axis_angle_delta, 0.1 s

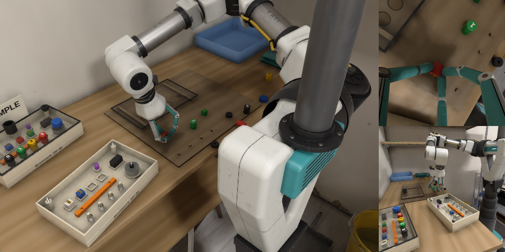R 446 -116 51, 4 -38 -92, -99 -12 1, 12, tips 0 -24 200, 5 4 200, -6 4 200. Base. Camera -127 376 711, 54 -55 -64, -71 -70 0

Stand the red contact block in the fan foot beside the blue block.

position: 0.1 -0.2 0.1; rotation: 0.99 0.13 0.00 22.1; gripper: 0.0; thumb: 0.0 0.4 -0.1; index: -0.2 -0.3 -0.1; middle: 0.1 -0.3 -0.1
base: 0.0 0.0 0.0
